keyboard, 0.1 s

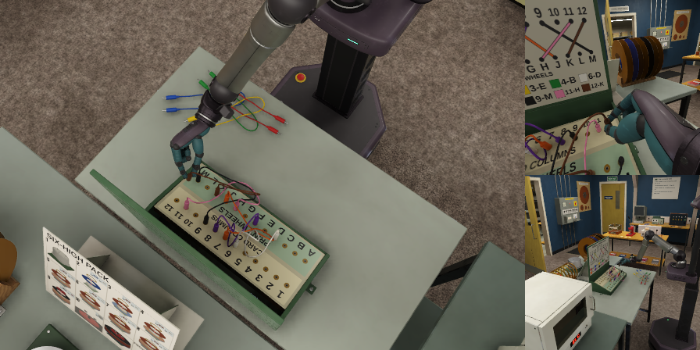R -199 1205 416, 2 62 -78, -93 -28 -25, 0, tips 15 36 125, 16 57 126, 7 45 63, -10 43 56, -22 41 51. Base. Camera 2192, -1 95 32, 100 1 0

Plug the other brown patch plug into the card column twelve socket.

> a7 f9 s8 k2 q1
